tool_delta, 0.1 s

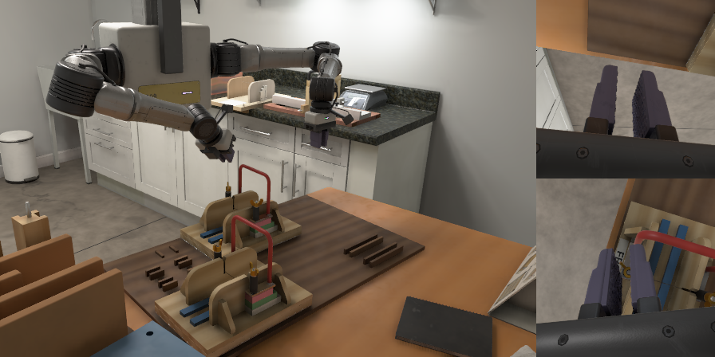R -109 445 1337, 36 72 60, 91 -13 -40, 12. L 176 448 1497, 0 100 0, -75 1 -67, 18. Base. Camera 698, 1 36 93, 100 -3 0

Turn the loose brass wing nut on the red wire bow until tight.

R500501499509481484500 L500500500 B500500500
